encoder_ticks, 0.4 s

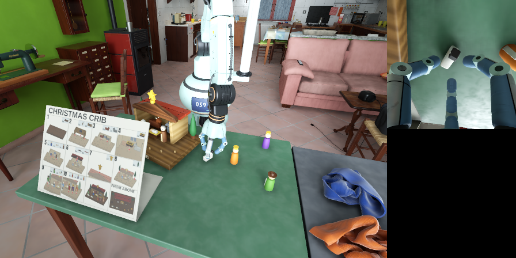R joints -10 43 111 -19 23 -23, 451 57 47, 2 -11 -99, 64 77 -7, 43, tips 0 -29 147, 25 15 147, -26 15 146. Torso joints 312. Base. Camera 1088 76 559, -84 -11 -54, -14 99 0
1931,2535,3306,1833,2308,1791,43,0,-29,147,25,15,147,-26,15,146,312,0,0,2048

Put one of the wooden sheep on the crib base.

1932,2579,3290,1805,2288,1824,43,0,-30,147,26,15,147,-26,15,146,311,0,0,2048
